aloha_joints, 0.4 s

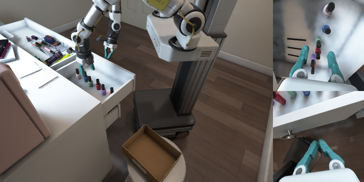R joints 13 51 19 125 -17 -12 -31, 411 -83 682, 30 30 -91, 71 -71 0, 0. L joints -2 54 11 88 -14 39 -26, 514 103 724, 0 0 -100, -70 -71 0, 50. Torso joints 561. Camera 376 801 1252, -13 -70 -71, -99 14 4
[-0.027, 0.944, 0.184, 1.543, -0.238, 0.676, -0.459, 0.69, 0.227, 0.886, 0.336, 2.188, -0.294, -0.215, -0.538, 0.00, 0.561]

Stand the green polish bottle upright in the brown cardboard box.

[-0.038, 1.022, 0.171, 1.509, -0.247, 0.632, -0.453, 0.69, 0.227, 0.886, 0.336, 2.187, -0.294, -0.214, -0.538, 0.00, 0.561]
